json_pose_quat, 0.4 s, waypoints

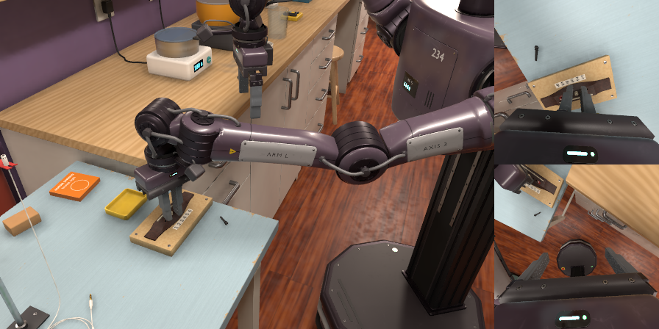R 510 -41 208, 0 0 -100, 0 -100 0, 110. L 697 91 40, 0 0 -100, 86 50 0, 14. Camera 676 731 600, -17 -80 -58, -98 20 0
{"right": {"position": [0.510, -0.041, 0.208], "rotation": [0.000, 1.000, 0.000, -0.001], "gripper": 0.110}, "left": {"position": [0.697, 0.091, 0.040], "rotation": [0.001, -0.499, -0.867, 0.001], "gripper": 0.014}}

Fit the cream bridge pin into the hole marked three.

{"right": {"position": [0.510, -0.042, 0.208], "rotation": [0.000, 1.000, 0.000, 0.000]}, "left": {"position": [0.697, 0.091, 0.079], "rotation": [-0.002, -0.500, -0.866, -0.001], "gripper": 0.054}}
